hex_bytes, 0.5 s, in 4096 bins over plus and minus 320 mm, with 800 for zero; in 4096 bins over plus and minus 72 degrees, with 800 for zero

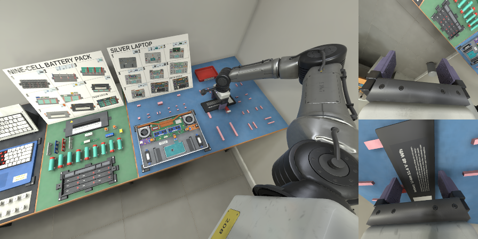R 231 667 476, 4 99 -12, -32 13 94, 83. L -531 277 -128, 0 100 0, 67 0 74, 94. Base. Head -48 62. Camera 693, 0 88 47, 100 0 0

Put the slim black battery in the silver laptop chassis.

7FD7FE8118008008004BC800800800800800800000800800800800800
